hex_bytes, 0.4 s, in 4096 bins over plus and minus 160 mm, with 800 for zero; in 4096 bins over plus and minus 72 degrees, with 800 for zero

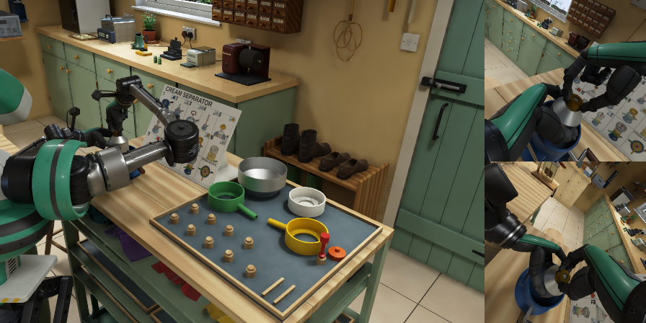R -425 573 1328, -1 100 -1, -63 0 78, 20, tips 11 28 124, 24 61 125, 5 66 126, -10 43 56, -22 42 51. L -421 622 1327, 89 45 11, 13 -1 -99, 62, tips 16 -11 124, 25 -87 125, 6 -88 126, -11 -43 56, -22 -42 51. Base. Camera 738, 2 45 89, 100 -5 0

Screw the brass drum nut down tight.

7FA8018018057F9848F1480C8117FB8008008007FF7F27FC80080080080080080080080080080080080081B7FF8118098008008008018117FE800800800800800800800800800
